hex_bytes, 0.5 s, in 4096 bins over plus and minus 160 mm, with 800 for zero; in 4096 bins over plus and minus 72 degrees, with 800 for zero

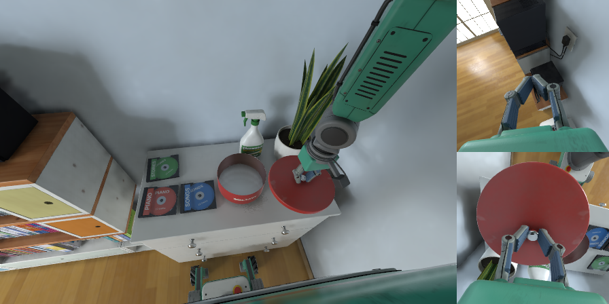R 229 468 267, 0 100 0, -99 0 -14, 18. L -568 -181 289, -80 60 9, 9 -3 100, 2. Base. Head -9 52. Camera 684, 0 79 62, 100 0 0

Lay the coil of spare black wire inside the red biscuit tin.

800800800800800800FE92087FE84984274878DFFF800800800800800
